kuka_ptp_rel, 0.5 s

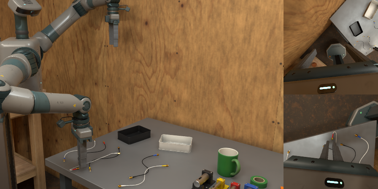R joints 102 102 -124 134 72 -76 22, 298 -505 24, 0 0 -100, -23 97 0, 15. L joints 132 24 -101 92 -52 95 -114, 539 84 463, 0 0 -100, 0 -100 0, 128. Torso joints 712. Camera 225 -1673 625, 26 93 -25, 96 -26 1

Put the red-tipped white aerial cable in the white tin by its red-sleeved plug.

R: PTP_REL {A1 -3.60, A2 0.68, A3 1.75, A4 0.73, A5 -0.97, A6 1.13, A7 0.36}
